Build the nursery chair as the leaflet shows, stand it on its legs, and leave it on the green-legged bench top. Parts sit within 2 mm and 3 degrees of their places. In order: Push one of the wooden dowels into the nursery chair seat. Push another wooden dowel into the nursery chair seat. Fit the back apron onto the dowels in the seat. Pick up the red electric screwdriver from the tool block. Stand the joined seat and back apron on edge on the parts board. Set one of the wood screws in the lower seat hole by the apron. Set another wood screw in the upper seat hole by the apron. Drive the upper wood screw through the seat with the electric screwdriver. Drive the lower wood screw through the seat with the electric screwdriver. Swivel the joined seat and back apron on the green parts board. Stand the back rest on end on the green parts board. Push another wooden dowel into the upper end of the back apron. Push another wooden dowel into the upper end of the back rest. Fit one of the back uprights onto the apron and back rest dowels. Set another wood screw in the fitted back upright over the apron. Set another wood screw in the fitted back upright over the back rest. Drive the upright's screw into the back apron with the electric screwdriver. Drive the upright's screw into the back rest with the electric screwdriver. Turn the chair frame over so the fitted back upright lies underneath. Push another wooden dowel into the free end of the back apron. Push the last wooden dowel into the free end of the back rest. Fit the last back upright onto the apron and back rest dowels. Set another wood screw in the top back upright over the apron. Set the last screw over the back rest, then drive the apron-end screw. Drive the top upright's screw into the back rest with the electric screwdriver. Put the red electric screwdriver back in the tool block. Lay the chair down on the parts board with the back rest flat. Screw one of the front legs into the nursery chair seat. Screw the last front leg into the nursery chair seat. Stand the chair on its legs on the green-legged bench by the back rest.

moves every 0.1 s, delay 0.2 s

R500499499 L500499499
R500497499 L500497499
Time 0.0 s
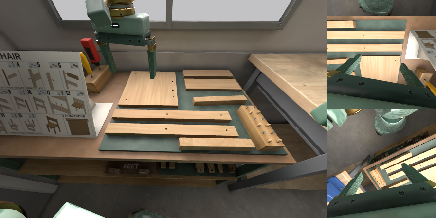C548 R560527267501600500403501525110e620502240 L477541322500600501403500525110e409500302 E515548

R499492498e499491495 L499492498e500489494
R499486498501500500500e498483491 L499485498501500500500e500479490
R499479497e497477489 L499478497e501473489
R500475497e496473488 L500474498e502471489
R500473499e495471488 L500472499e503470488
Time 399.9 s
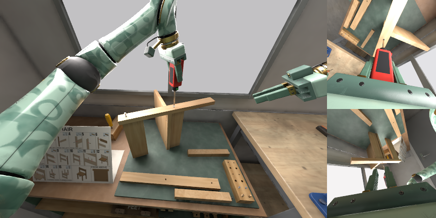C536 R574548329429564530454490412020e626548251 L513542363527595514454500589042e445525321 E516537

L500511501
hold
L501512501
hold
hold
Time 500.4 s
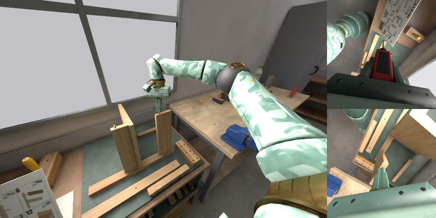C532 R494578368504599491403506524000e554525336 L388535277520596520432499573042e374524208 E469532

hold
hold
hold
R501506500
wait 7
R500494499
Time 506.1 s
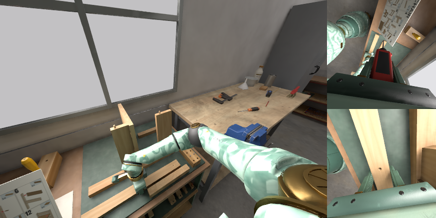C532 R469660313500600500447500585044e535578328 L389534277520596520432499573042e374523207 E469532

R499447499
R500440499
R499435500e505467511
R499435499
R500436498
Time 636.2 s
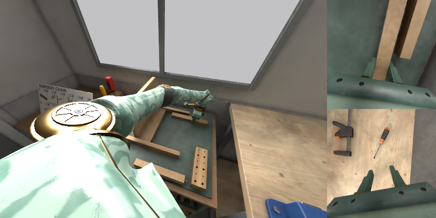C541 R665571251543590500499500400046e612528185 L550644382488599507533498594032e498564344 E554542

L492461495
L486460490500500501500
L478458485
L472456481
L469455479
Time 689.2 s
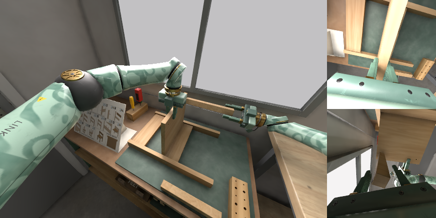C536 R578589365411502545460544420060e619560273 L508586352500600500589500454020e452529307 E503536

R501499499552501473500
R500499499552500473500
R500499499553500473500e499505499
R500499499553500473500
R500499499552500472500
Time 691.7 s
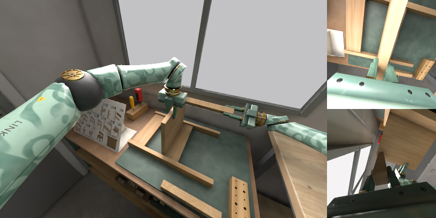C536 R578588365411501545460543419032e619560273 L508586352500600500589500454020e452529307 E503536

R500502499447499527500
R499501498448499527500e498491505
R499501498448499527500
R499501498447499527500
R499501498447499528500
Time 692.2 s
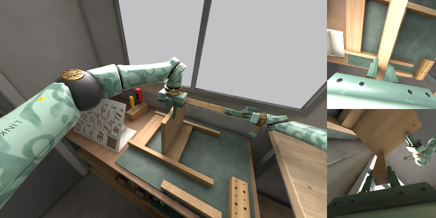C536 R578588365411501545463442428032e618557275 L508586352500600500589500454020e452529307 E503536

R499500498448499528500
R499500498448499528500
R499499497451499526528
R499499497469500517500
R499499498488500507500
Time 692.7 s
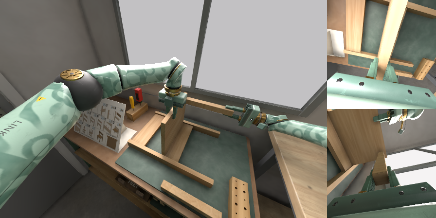C536 R578588365411501545505401511032e617554277 L508586352500600500589500454020e451528307 E503536

hold
hold
hold
hold
R500499499522500489500
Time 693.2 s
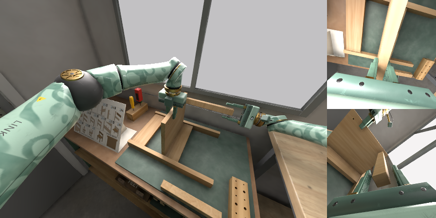C536 R578588365411500545519410539060e617553277 L508586352500600500589500455020e452529307 E503536

R500499498543500478500e500503499
R500500498552500473500
R500499499552500472500
R500500499552501472500
R501500499552501473500
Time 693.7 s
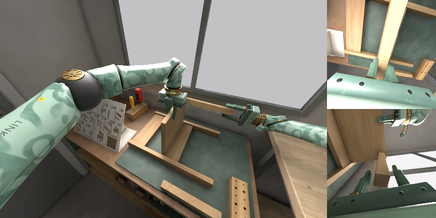C536 R578589365410500544491402482060e617554277 L508586352500600500589500454020e452529307 E503536

R500500499552500473500
R500499499552500472500
R500499499553500472500
R501500499553500472500
R500500499552501473500e502504497
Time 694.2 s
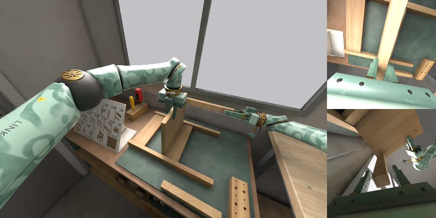C536 R578589365410502544457471414060e618558275 L508586352500600500589500454020e452529307 E503536

R500499499552501473500
R500499499552500472500
R500500499552500472500
R500499499552500473500
R500499499552500473500
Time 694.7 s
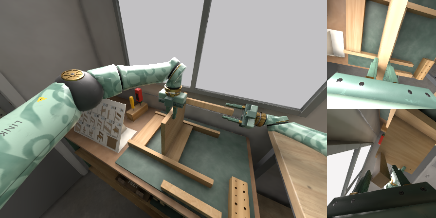C536 R578589365411502545469570436060e619561273 L508586352500600500589500454020e452529307 E503536

R500500499552500473500
R500499499553500473500
R500499499553500473500
R500499499553501473500e500504498
R500500499552501473500
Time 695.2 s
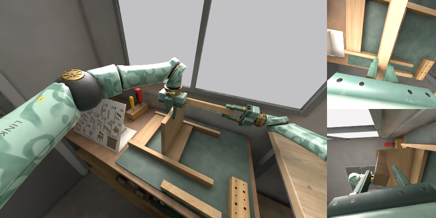C536 R578589365411501546514596524060e618565271 L508586352500600500589500454020e452529307 E503536

R500499499549500474460
R500500499531500483460
R500499499512500494460
R501499499502500499490
R501499499497500502490
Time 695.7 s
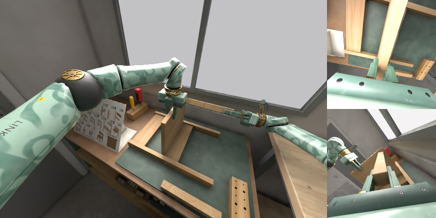C536 R578589365411501546542543580032e618568271 L508586352500600500589500454020e452529307 E503536

R501499499479500511490
R500499499460500521500
R501499499449501526500
R501499500448501527500
R501500500448500527500
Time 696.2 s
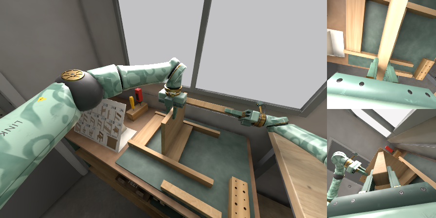C536 R578589365411501545530577557032e618567271 L508586352500600500589500454020e452529307 E503536

R501500500447501527500
R501500500447501527500e503489502
R501500500447500527500
R501500500447500526500
R501501499448500526500
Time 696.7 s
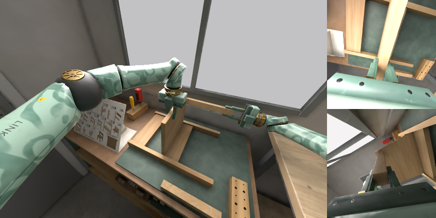C536 R578588365411501545484593467032e619563272 L508586352500600500589500454020e452529307 E503536

R501501499448500526500
R501501499447500527500
R500501499447499527500
R500501499447499527500
R500501499447499527500e498491505
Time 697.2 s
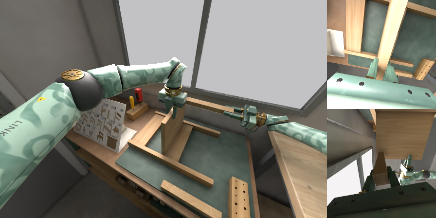C536 R578588365411501545455513411032e619560274 L508586352500600500589500454020e452529307 E503536

R500501498448499527500
R500501498448499527500
R500501498447499528500
R500500498447499528500
R499500498448499528500
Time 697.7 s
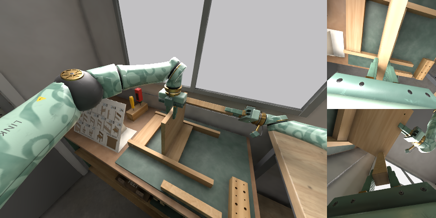C536 R578588365411501545473419448032e618556276 L508586352500600500589500454020e452528307 E503536

R499500497448499528500e497492505
R499499497452499526528
R500498498469500517500
R500499498488500507500
hold
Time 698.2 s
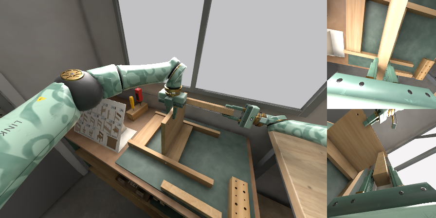C536 R578589365411500545517407534056e616553278 L508586352500600500589500454020e452529307 E503536

hold
hold
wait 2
R499499499521500489500
R499499499542500478500
R500499499552500473500
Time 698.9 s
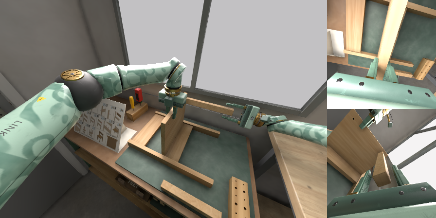C536 R578589365411500545518408536060e616552278 L508586352500600500589500454020e452529307 E503536

R501500499552500472500
R501500499552501472500
R501499499553501472500
R500500499552500473500
R500500499552500472500
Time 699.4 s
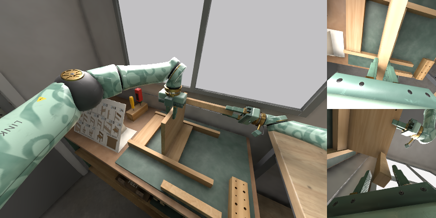C536 R578589365410501545473419447060e617556276 L508586352500600500589500454020e452529307 E503536

R500500499552500472500e502503497
R500499498552500473500
R500499499553500473500
R500499499553501473500
R500500499552501472500
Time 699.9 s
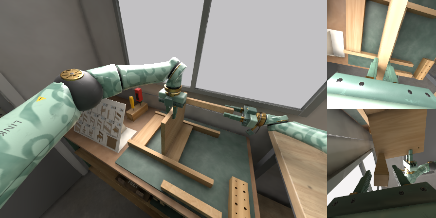C536 R578588365410502544456513411060e618559274 L508585352500600500589500454020e452528307 E503536

R500500499552500472500
R500499500552500472500e499504498
R500499499552500473500
R500499499553500473500
R500500499552500473500
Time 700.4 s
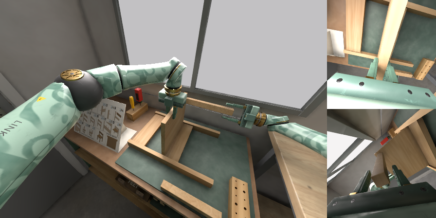C536 R578589365411502546486593467060e619563272 L508586352500600500589500454020e452529307 E503536

R500499499552500473500
R500499499553500473500
R500499499553500473500
R500500499549501474460e500504499
R500500499531501483460
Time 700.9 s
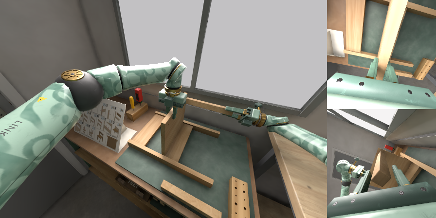C536 R578589365411501546530576558060e618567271 L508586352500600500589500454020e452529307 E503536

R501499499512500494460
R501498500502500499490
R500498500497500502490
R500498499479501511490
R500498500460501521500
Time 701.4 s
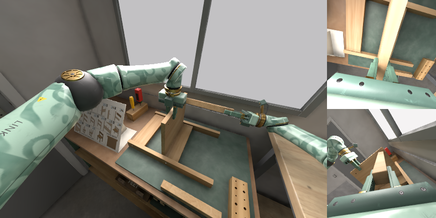C536 R578589365411501546542543580032e618568271 L508586352500600500589500454020e452529307 E503536

R501498500450500527500
R501499500448501528500
R501499500447501527500
R501500501447501527500
R501500501447500527500
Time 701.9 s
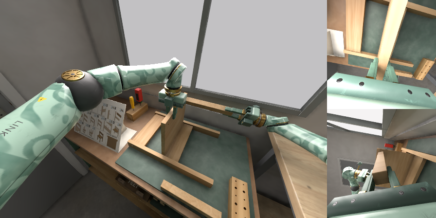C536 R578589365411501545513596524032e618566271 L508586352500600500589500454020e452529307 E503536

R501501501447501527500e501490504
R501501501447500527500
R501502500447500527500
R501502500447500527500
R501502500447500527500
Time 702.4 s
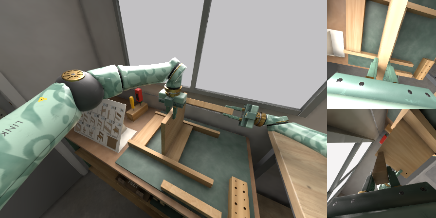C536 R578588365411501545469570436032e619562273 L508586352500600500589500454020e452529307 E503536

R500503500447500527500
R500503499447500527500
R500503499447499527500e498492505
R500503498447499528500
R499502498447499528500
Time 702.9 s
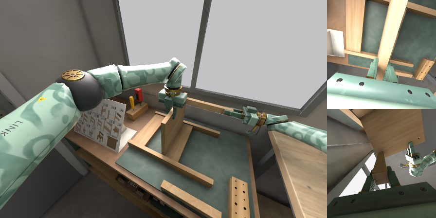C536 R578588366411501545457471415032e618559274 L508586352500600500589500454020e452529307 E503536

R499502497447499528500
R499501497447499528500
R499501497447499528500
R499500497448499528500e497492504
R498500497451499527528
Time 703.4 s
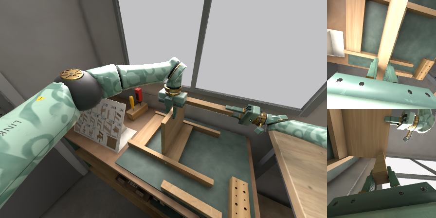C536 R578588365411501545490402482032e617555276 L508586352500600500589500454020e451528307 E503536

R499499497468500518500
hold
hold
hold
hold
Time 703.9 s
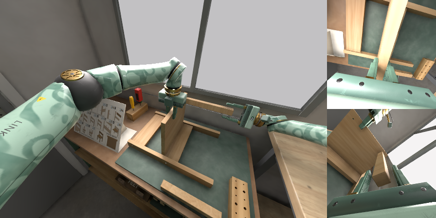C536 R578588365411500545519410538060e617552278 L508586352500600500589500454020e452529307 E503536

R499500499521500489500
R499500499542500478500
R500500499552500472500
R501499499552500472500
R500499499552500472500
R500500499552500472500
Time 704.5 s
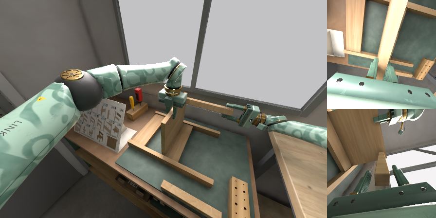C536 R578588365410500545495401491060e617555277 L508586352500600500589500454020e452529307 E503536

R500500499552500473500e501504497
R501500499552501473500
R500499499553501473500
R500499499553500472500
R500500499552500472500
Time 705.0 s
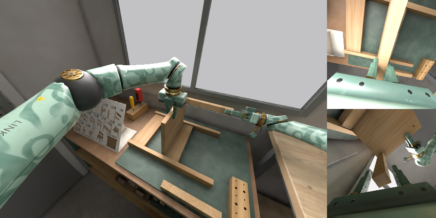C536 R578588365410501544459461418060e618557275 L508585352500600500589500454020e452528307 E503536

R500500499552500472500
R500500499552500473500e500504497
R500499499552501473500
R500499500553501473500
R501500499553500472500
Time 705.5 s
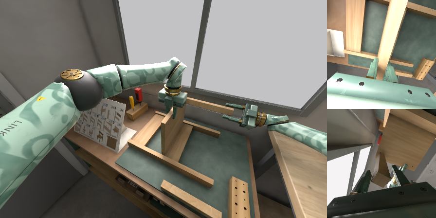C536 R578589365411502545466562429060e619561273 L508586352500600500589500454020e452529307 E503536

R500500499552500472500
R500499499552500473500
R500499499552500473500
R500500499552500473500
R500499499553500473500e498505499
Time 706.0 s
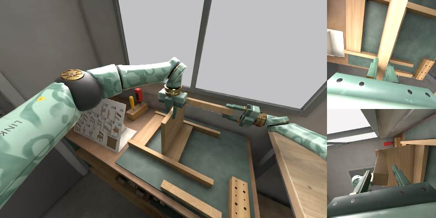C536 R578588365411502546509599515060e619565271 L508586352500600500589500454020e452529307 E503536

R500499499550500474460
R500499499532501483460
R500500499512500494460
R500500500502500499469
R500500499496500502500
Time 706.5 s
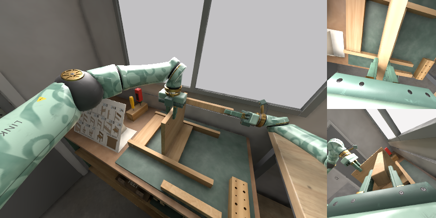C536 R578588365411501546542544580032e618568270 L508586352500600500589500454020e452529307 E503536

R500500499478500511500
R500500500459500521500
R500500500450500526500
R500500500448500527500
R500500500447500527500
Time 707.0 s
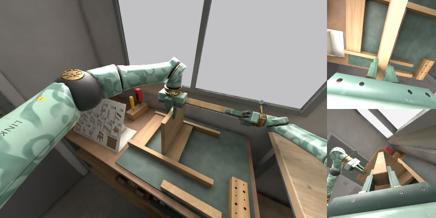C536 R578588365411501546533570564032e618567271 L508586352500600500589500454020e452529307 E503536

R500500500447500527500e502489502
R500500500447500527500
R500500500447500527500
R500501500448500526500
R500501500448500526500
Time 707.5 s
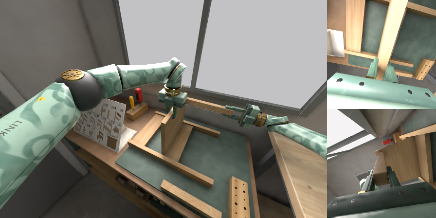C536 R578588365411501545489596476032e619563272 L508586352500600500589500454020e452529307 E503536

R500501499447500527500
R500501499447500527500
R500501499447499527500
R500501499447499527500e497491506
R500501499447499527500
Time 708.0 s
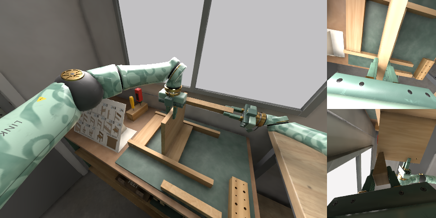C536 R578588365411501545456523413032e619560273 L508586352500600500589500454020e452529307 E503536

R500500499448499527500
R500501499448499527500
R500500499448499528500
R499500498447499528500
R499499498447499528500e498491504
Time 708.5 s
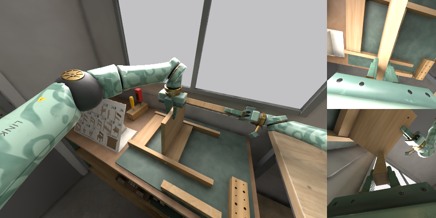C536 R578588365411501545469426440032e618557276 L508586352500600500589500454020e452529307 E503536

R499500498448499528500
R500499499452499526528
R500499499469500517500
R500499499488500507500
hold
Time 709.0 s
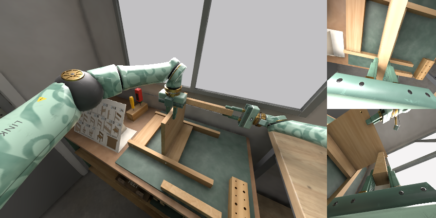C536 R578589365411501545513405528040e616553278 L508586352500600500589500454020e452529307 E503536

R499499499
hold
hold
hold
R500499499521500489500
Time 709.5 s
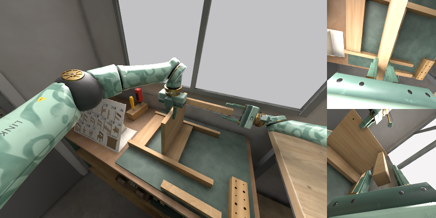C536 R578589365411500545519410538060e616553278 L508586352500600500589500454020e452529307 E503536

R500500499542500478500
R501500499552500473500
R501499499553501472500
R500499499552501472500e503503497
R500500499552500472500
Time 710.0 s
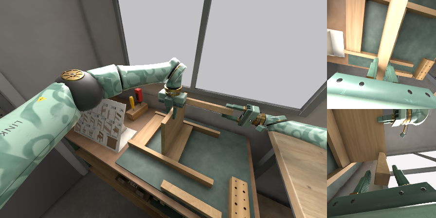C536 R578589365410500544491402482060e617555277 L508586352500600500589500454020e452529307 E503536

R500500499552500473500
R500500499552500473500
R500499499552500472500
R500499499552501472500
R500499499553501473500
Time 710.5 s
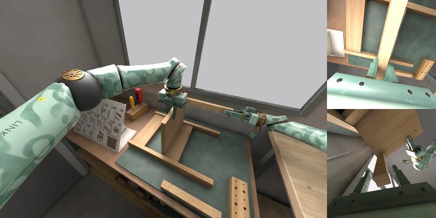C536 R578589365410502544457471414060e618558275 L508586352500600500589500454020e452529307 E503536

R500500499552500473500e501505497
R500500499552500472500
R500499499553500472500
R501500499553500472500
R500500499552500473500
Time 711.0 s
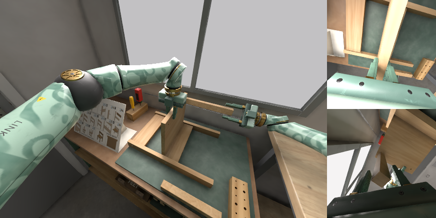C536 R578588365411502545469570436060e619561273 L508586352500600500589500454020e452529307 E503536

R500500499552500473500
R500499499552500473500
R500499500552501473500e500504498
R499499499553501473500
R500499499553500473500
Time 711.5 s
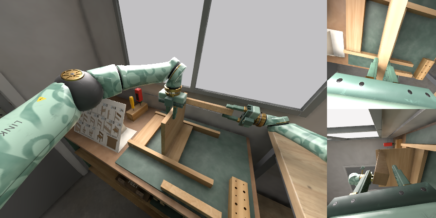C536 R578589365411502546514596524060e619565271 L508586352500600500589500454020e452529307 E503536

R500500499549500474460
R500499499531500483460
R500499499512500493460
R500500499502500499490
R500500499496500502490
